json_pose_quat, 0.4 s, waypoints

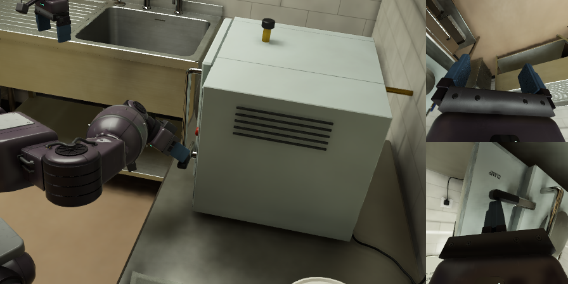R 496 -513 1063, 59 -51 -63, 35 86 -37, 0. L 459 0 1239, 0 0 -100, 0 100 0, 94. Camera -255 -1223 1808, 64 52 -56, 67 -73 9
{"right": {"position": [0.496, -0.513, 1.063], "rotation": [0.354, 0.099, 0.897, -0.245], "gripper": 0.000}, "left": {"position": [0.459, 0.000, 1.239], "rotation": [0.000, 0.000, -1.000, 0.001], "gripper": 0.094}}

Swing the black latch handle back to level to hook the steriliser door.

{"right": {"position": [0.493, -0.514, 1.053], "rotation": [0.348, 0.099, 0.899, -0.247]}, "left": {"rotation": [0.000, 0.000, -1.000, 0.000]}}
